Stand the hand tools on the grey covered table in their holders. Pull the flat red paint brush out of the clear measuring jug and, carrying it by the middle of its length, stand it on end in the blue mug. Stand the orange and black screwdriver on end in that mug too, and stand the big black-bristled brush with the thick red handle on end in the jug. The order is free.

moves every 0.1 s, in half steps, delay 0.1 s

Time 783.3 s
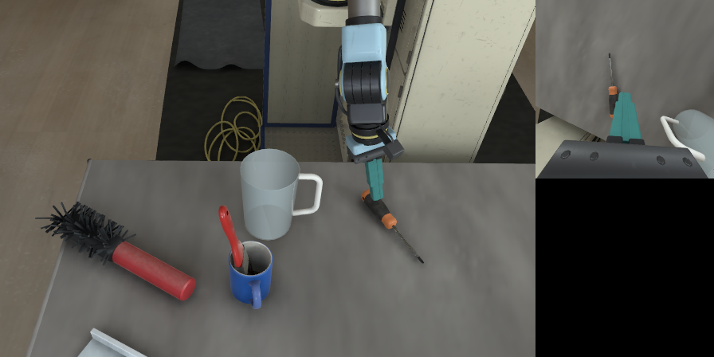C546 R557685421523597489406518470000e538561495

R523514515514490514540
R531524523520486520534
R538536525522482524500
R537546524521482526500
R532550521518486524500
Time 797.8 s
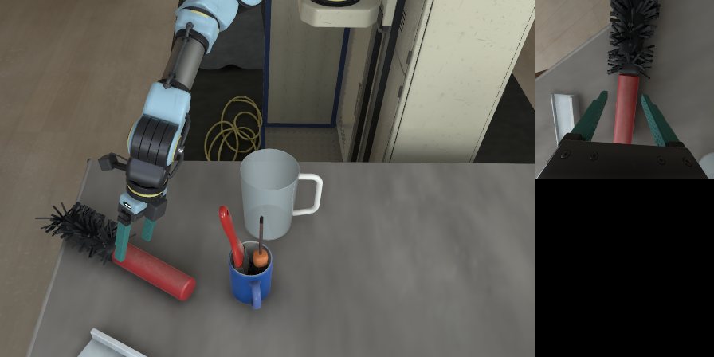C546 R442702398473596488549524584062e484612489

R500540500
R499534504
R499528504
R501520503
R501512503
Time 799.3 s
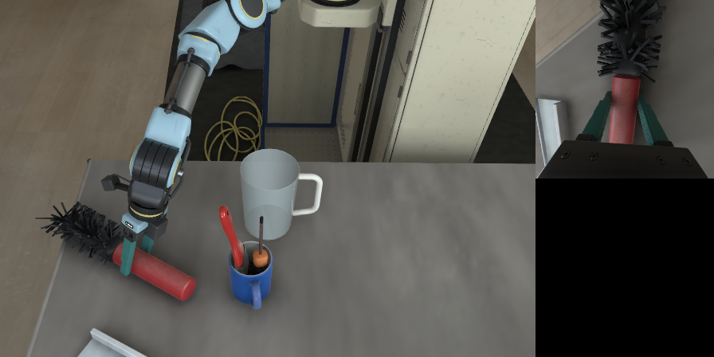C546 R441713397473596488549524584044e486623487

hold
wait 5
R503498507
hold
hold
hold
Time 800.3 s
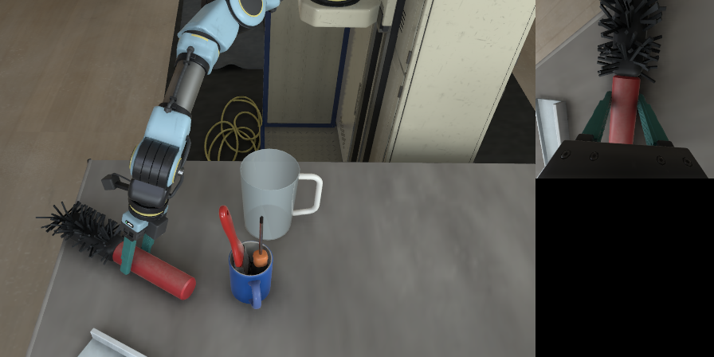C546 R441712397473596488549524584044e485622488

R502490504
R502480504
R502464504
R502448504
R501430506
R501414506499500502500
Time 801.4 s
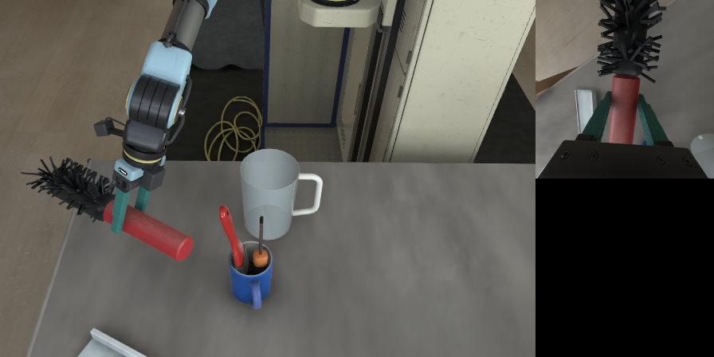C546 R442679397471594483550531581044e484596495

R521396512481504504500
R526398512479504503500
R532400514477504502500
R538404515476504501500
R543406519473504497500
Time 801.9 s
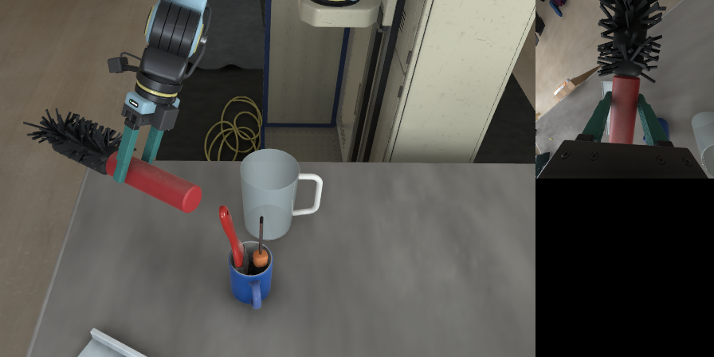C546 R448652400467588466552547572044e488570508

R549408523472504496500
R556412525469502492500
R564418526467500488500
R567424530466500482500
R576432534464498479500
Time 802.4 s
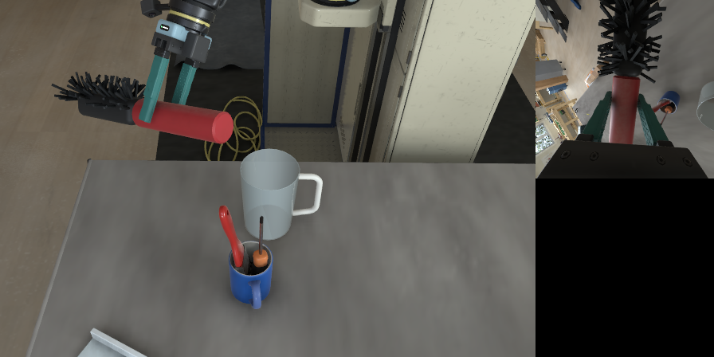C546 R463627405471577443558561554044e497549528

R579440536464496474500
R576450534467494471500
R567462530470494473500
R548476522478494478500
R531486515488496485500
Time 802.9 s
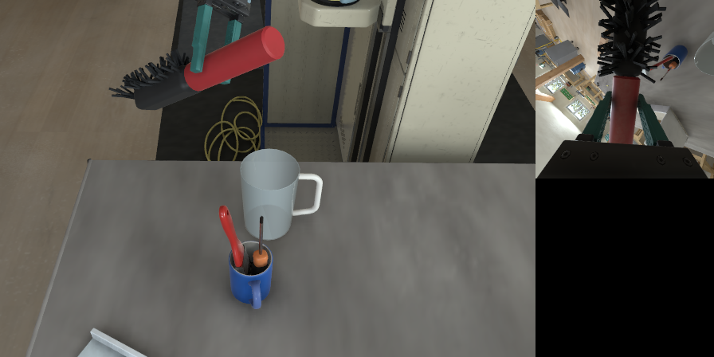C546 R483612413490560420571560536044e501539549

R513494509496498492500
hold
hold
hold
R499498504499500502500
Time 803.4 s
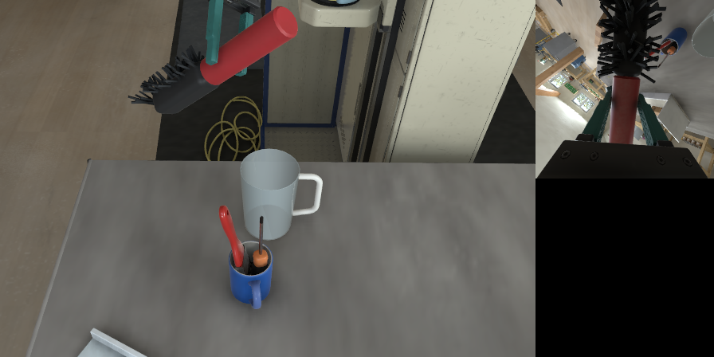C546 R487611415495556417575557534044e498540553

hold
R506500506497498498500
R515498510494496491500
R526496515489494481500
R542494520483492472500
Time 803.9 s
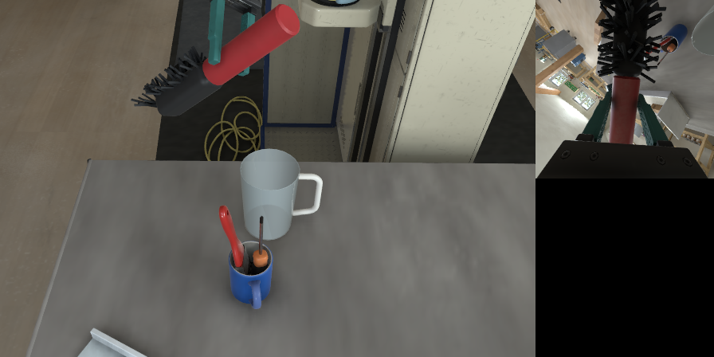C546 R489611415498554416576555533044e496540554

R553498525480488461500
R561502528480482451500
R554508526482480447500
R543512521485480450500
R535518516489480455500
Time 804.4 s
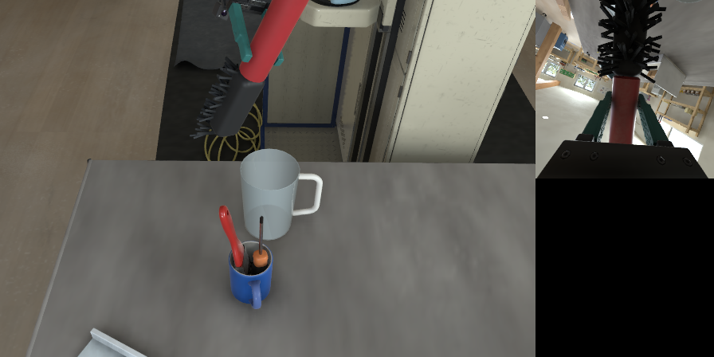C546 R502611421526535410589528536044e469561565

R524528511493482460500
R516538508495484468500
R508544506498490482500
R505550503499496490500
R502556504
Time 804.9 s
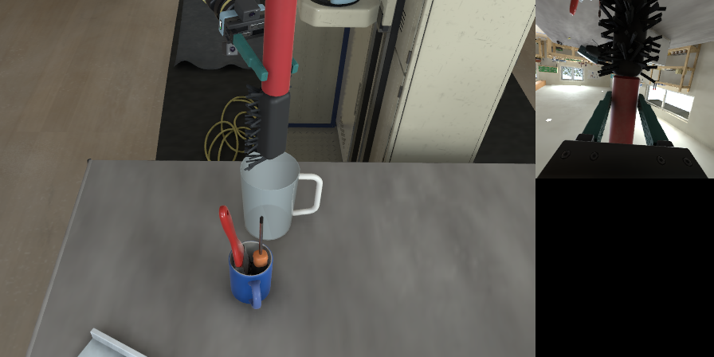C546 R508620423547517414588501548044e447600565

R501562503
R501566503
R501568503
R501570503
R501568503
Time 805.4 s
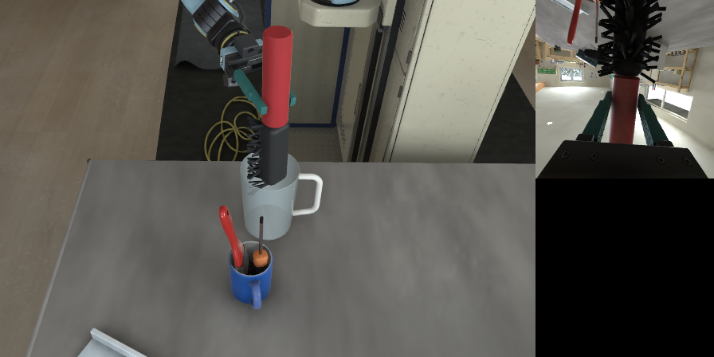C546 R508637423548516414587500549044e444614564

R501564503
R501560503
R501552503
R501540503
R499530502
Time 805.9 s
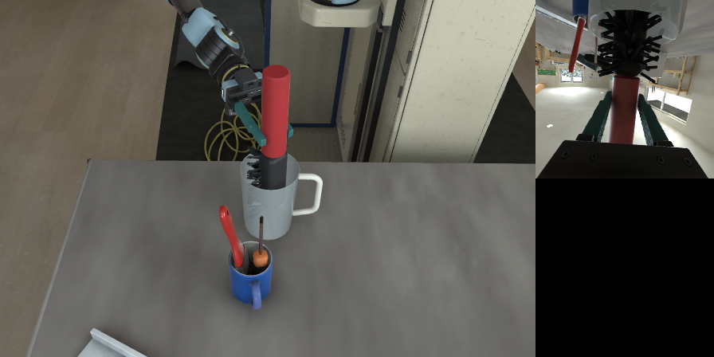C546 R509654423548516414587500549044e443628563

R499522502
R501514503
R501508503
R501504503
hold
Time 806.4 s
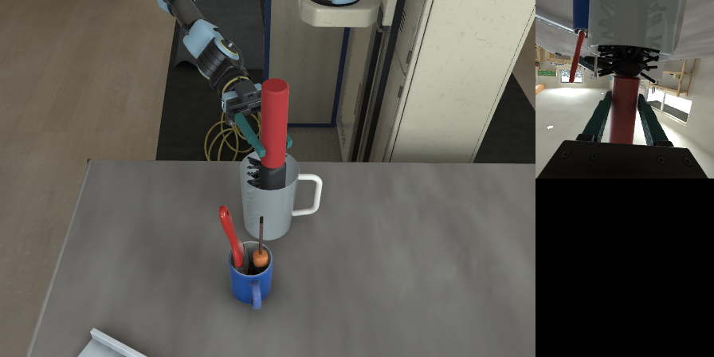C546 R509659423548517414587499549044e443632563

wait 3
R502500501
R500500500
hold
hold
R501500503499500502536
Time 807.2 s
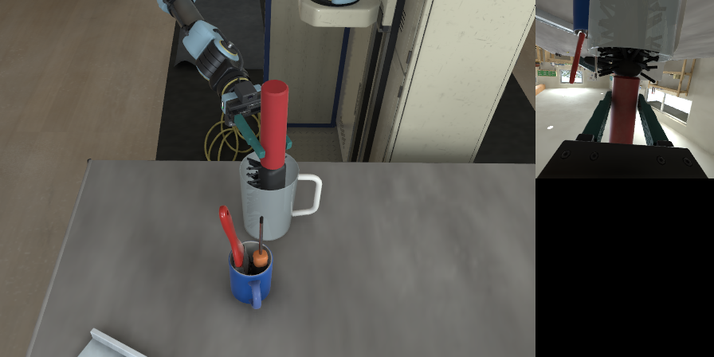C546 R508660423548517414587499549044e443633562

hold
hold
hold
hold
hold
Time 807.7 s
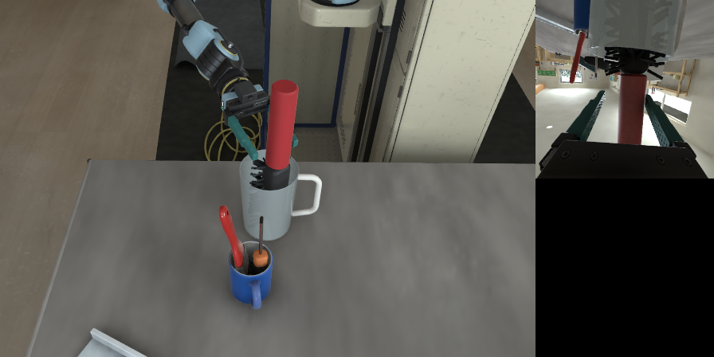C546 R508660423548517414587500549075e443633562

hold
R498500506
R495498511
R490492522
R485488531
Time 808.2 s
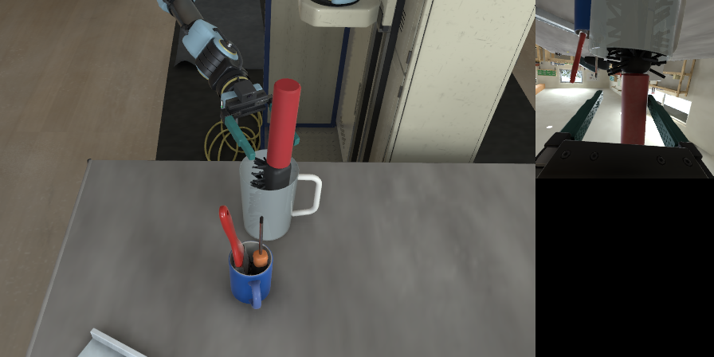C546 R508660424548517414587500549080e443633564

R480484542
R475480548
R472478553e503522557
R471480558e507524555
R471480555
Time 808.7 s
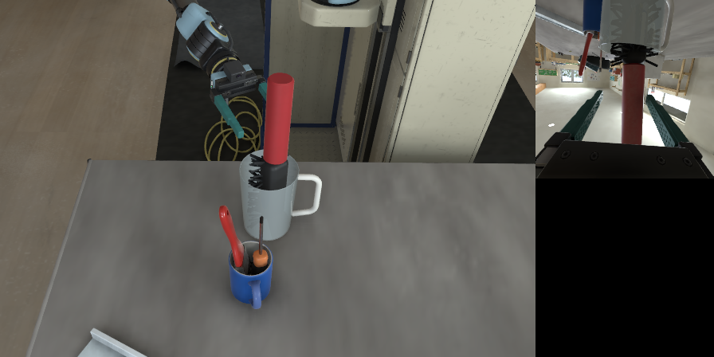C546 R502655435548517414587500549080e443635578

R475480548
R483486537
R488490526
R495496516
hold
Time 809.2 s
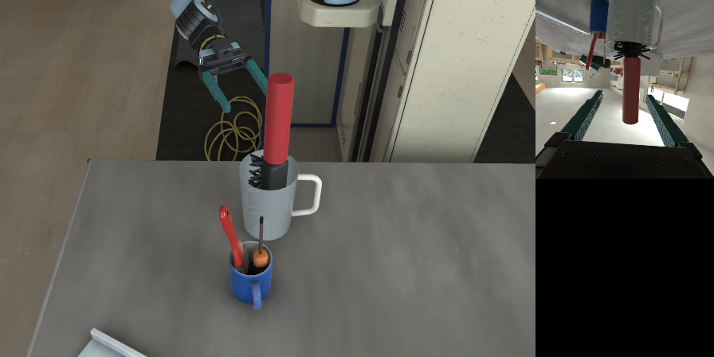C546 R496650446548517414587500549080e446638592

hold
hold
hold
hold
hold
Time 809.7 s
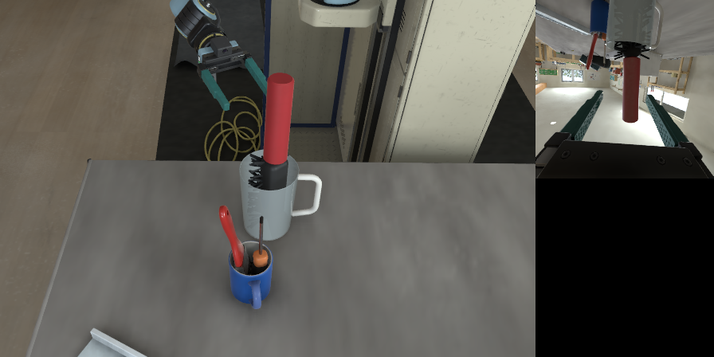C546 R495650447548517414587500549080e446639592

hold
hold
hold
hold
hold
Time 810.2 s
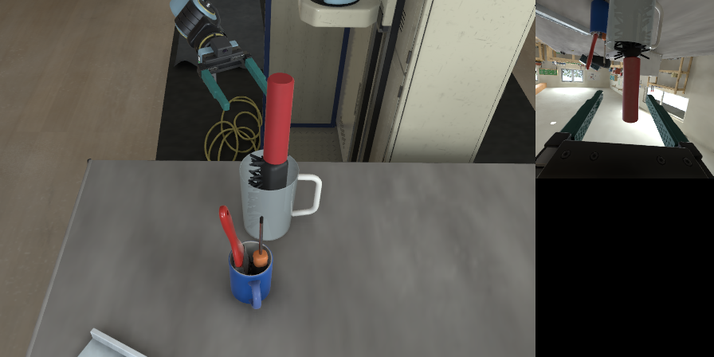C546 R495650447548517414587500549080e446639592

done
